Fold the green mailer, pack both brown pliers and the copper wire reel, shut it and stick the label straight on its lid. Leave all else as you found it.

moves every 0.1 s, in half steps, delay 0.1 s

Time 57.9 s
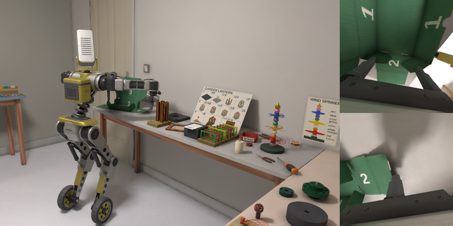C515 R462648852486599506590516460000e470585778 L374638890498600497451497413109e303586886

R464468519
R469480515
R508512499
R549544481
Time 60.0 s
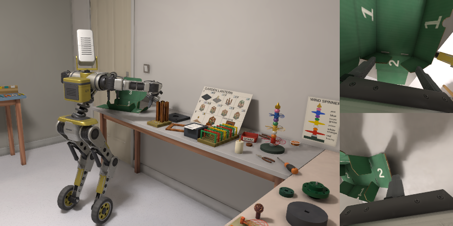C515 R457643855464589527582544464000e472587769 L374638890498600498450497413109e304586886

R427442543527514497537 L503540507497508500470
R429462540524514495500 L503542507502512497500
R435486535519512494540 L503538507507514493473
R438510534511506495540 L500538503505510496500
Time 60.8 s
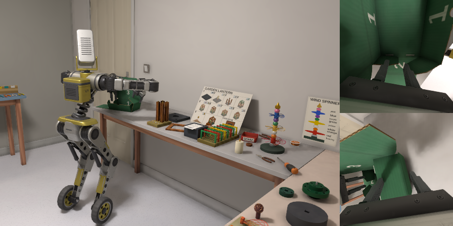C515 R430633868474581553580549465072e471586772 L375641893503600505441506419039e302588886

hold
L497526490490492507500
L495524486483482510511
L494522481478480514500
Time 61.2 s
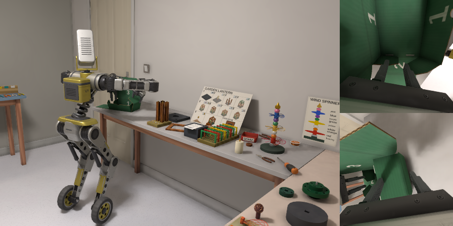C515 R430633868474581553580549465072e471586772 L375641893503600505443505418040e302588886

L495520484475482514511
L491518481475488514500
L489518485478496514513e514506498
L485520487483510510500e508504499
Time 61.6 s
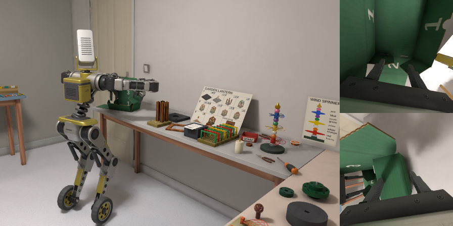C515 R430633868474581553580549465072e471586772 L375640890497600493453492412061e306588886

L483522493490520507505
L486524492491516506500
L491524491
hold
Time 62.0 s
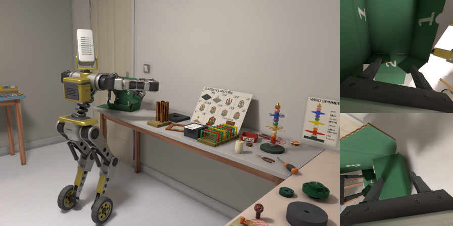C515 R430633868474581553580549465072e471586772 L374639889493599490445488417079e306587886

hold
L490524490490508507503
L487522491490516507506
L486524492490518507500
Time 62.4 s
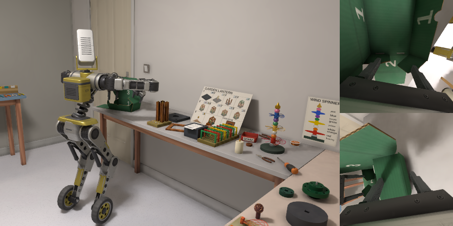C515 R430633868474581553580549465072e471586772 L373639889492599490442487419085e306587886

L489524495493516507500
L490524493
L493524493491504506500
hold
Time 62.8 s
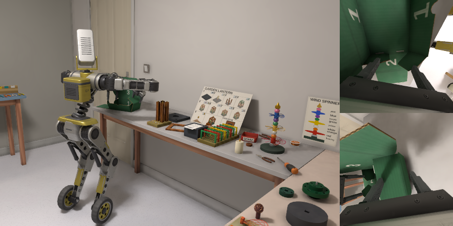C515 R430633868474581553580549465072e471586772 L372639890491599491436488424086e305587886

L494524491491502506500
hold
hold
L496528495496500502500
L498532499501500498500
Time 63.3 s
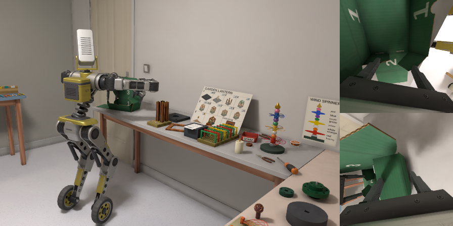C515 R430633868474581553580549465072e471586772 L372639890492599491436488424086e305587886

L500534503501502498500
L504534505498504499496
L507536507500508497500
R500504503 L507536510502510497490
